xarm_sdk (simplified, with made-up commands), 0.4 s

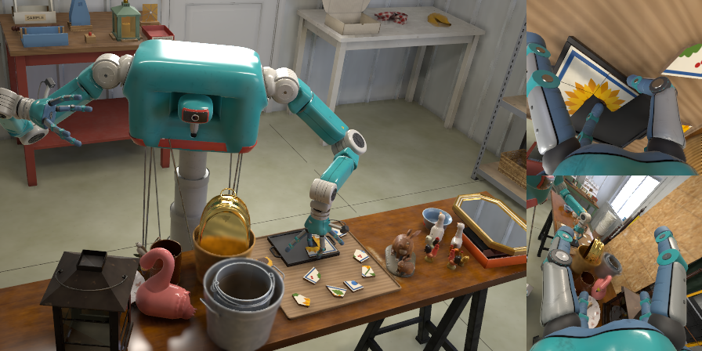R 352 -310 439, 20 98 -7, 98 -20 -5, 126, tips 0 -73 123, 72 0 123, 0 72 123, -72 0 123. L 329 414 30, 7 2 -100, 96 27 7, 51, tips 0 32 123, 96 0 109, 0 -32 124, -95 0 110. Base. Camera 1856 43 1215, -85 10 -51, 5 99 11
right.set_servo_cartesian([351.7, -310.3, 438.7, -145.4, -85.1, 43.7])
right.set_gripper_position(850)
right.move_thumb(0.0, -72.6, 123.2)
right.move_index(72.4, 0.0, 123.3)
right.move_middle(0.0, 72.4, 123.3)
right.move_ring(-72.4, 0.0, 123.3)
left.set_servo_cartesian([328.7, 413.7, 29.7, 175.9, 0.0, 105.7])
left.set_gripper_position(346)
left.move_thumb(0.0, 32.2, 123.3)
left.move_index(95.8, 0.0, 108.8)
left.move_middle(0.0, -32.5, 123.5)
left.move_ring(-94.7, 0.0, 109.6)
base.move(0.0, 0.0, 0.0)

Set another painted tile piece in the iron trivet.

right.set_servo_cartesian([351.7, -310.3, 438.7, -145.6, -85.1, 43.9])
left.set_servo_cartesian([336.8, 412.1, 47.5, 175.9, 0.0, 108.2])
left.set_gripper_position(372)
left.move_thumb(0.0, 34.2, 123.3)
left.move_index(96.4, 0.0, 109.0)
left.move_middle(0.0, -34.5, 123.5)
left.move_ring(-95.9, 0.0, 108.4)
